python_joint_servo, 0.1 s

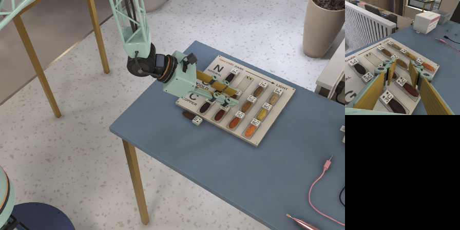R joints -65 56 118 31 -52 -2, 539 756 78, 68 49 -55, 58 -82 -1, 40. Torso joints 227. Camera 914 -45 1082, -38 49 -78, 81 58 -3
arm.servo_j([-1.131, 0.985, 2.065, 0.542, -0.913, -0.042])
arm.gripper.move(0.040)
torso.move(0.227)

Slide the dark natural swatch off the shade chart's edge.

arm.servo_j([-1.205, 0.988, 2.058, 0.814, -0.927, -0.084])
